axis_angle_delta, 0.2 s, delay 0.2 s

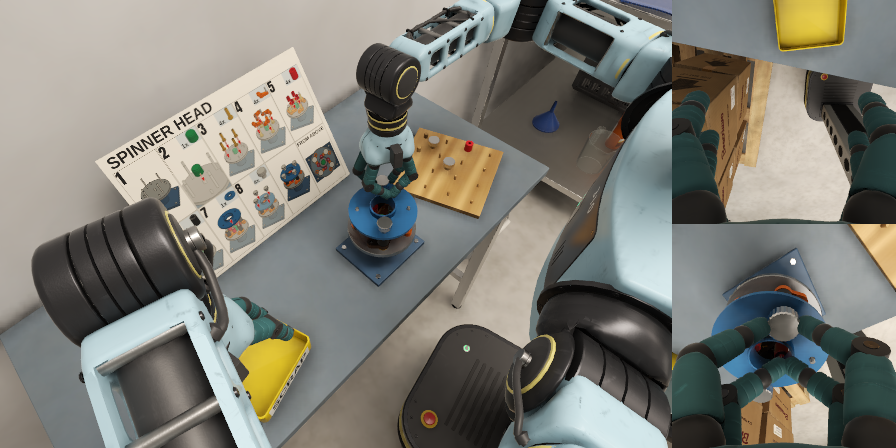R 405 -16 161, -7 5 -100, -64 -77 0, 18, tips 18 -17 129, 19 17 131, -19 6 126, -19 -4 126. L 351 389 316, 0 0 -100, 0 -100 0, 112, tips 19 66 131, 19 -66 131, -19 -66 131, -19 66 131. Base. Camera 184 406 739, 36 -44 -82, -82 -57 -5

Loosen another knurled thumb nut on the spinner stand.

right position: 1.5 -0.1 0.4; rotation: 0.00 0.00 -1.00 56.1; gripper: 2.4; thumb: 0.0 -0.3 0.0; index: 0.0 0.3 0.0; middle: 0.0 0.3 0.0; ring: 0.0 -0.3 0.0
left position: 0.0 0.0 0.0
base: 0.0 0.0 0.0
